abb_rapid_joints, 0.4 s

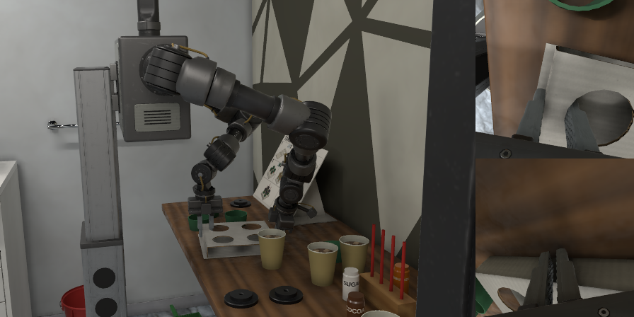R joints 70 10 -124 84 -28 -4 -12, 429 3 24, -8 43 -90, -15 -90 -42, 7. L joints 62 3 -129 119 -67 -43 111, 215 105 27, 0 0 -100, 99 -10 0, 23. Torso joints 887. Base. Camera -91 -1553 614, 24 95 -20, 97 -25 -1
T_ROB_R: MoveAbsJ [70.0,9.9,-123.7,84.0,-27.7,-3.6,-11.9], vmax, fine, tool0;
T_ROB_R: g_MoveTo 6.5;
T_ROB_L: MoveAbsJ [62.2,2.6,-129.5,118.7,-66.9,-43.2,111.2], vmax, fine, tool0;
T_ROB_L: g_MoveTo 22.8;
Set_torso [887.4];
Set_base [0.0,0.0,0.0];

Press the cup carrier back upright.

T_ROB_R: MoveAbsJ [69.8,9.9,-123.7,83.9,-27.7,-3.2,-11.9], vmax, fine, tool0;
T_ROB_R: g_MoveTo 8.3;
T_ROB_L: MoveAbsJ [62.2,3.0,-129.2,117.7,-66.2,-42.7,109.7], vmax, fine, tool0;
T_ROB_L: g_MoveTo 0.0;
